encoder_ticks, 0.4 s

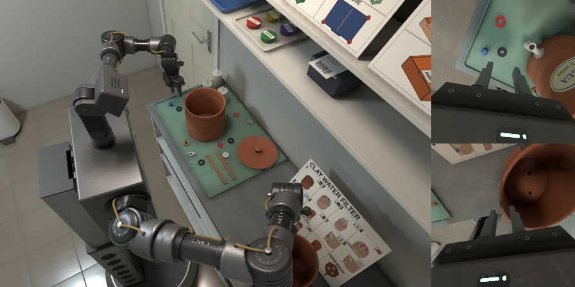R joints 114 42 -122 106 -70 13 -38, 512 -331 235, 0 0 -100, 16 -99 0, 28. L joints 47 80 -52 105 -83 -7 -39, 383 550 132, 5 -4 -100, 49 -87 6, 43. Torso joints 855. Base. Camera 168 -623 1317, 20 55 -81, 94 -34 1
3348,2524,658,3255,1249,2197,1617,28,2580,2962,1452,3242,1099,1972,1609,43,855,0,0,2048

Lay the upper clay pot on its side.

3350,2525,658,3258,1248,2198,1618,28,2661,2917,1283,3185,1150,1932,1530,43,855,0,0,2048
